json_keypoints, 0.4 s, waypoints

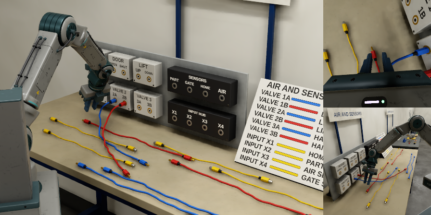R 619 -280 72, 46 19 -87, 41 -91 1, 25. Base. Camera -1398 -139 847, 91 -19 -36, -21 -98 -1
{"arm": {"points": [564.3, -302.8, 176.2, 609.9, -259.6, 71.5, 628.2, -300.2, 72.2]}, "base": [0.0, 0.0, 0.000]}

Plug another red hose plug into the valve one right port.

{"arm": {"points": [574.1, -302.8, 161.1, 608.1, -249.8, 56.5, 635.4, -285.0, 57.1]}, "base": [-0.1, 0.0, 0.000]}
